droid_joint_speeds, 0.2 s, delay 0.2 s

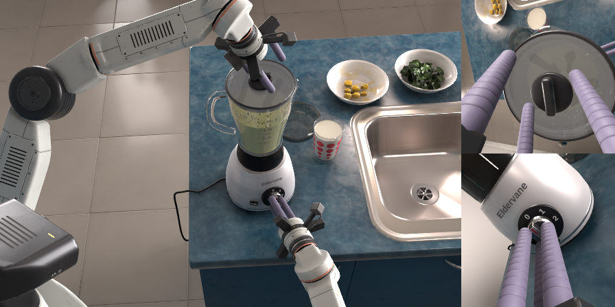R joints 66 47 97 100 137 12 -73, 691 14 979, 45 87 -19, 89 -45 0, 16. L joints 135 18 62 59 92 95 -34, 766 113 1328, 42 -8 -90, -60 -77 -21, 76. Torso joints 743. Camera 12 -517 2263, 44 44 -78, 68 -73 -4

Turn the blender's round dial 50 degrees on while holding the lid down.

[0.07, 0.01, -0.09, 0.02, 0.16, -0.05, 0.34, 0.92, 0.00, 0.00, 0.00, 0.00, 0.00, 0.00, 0.00, 0.34, 0.000]
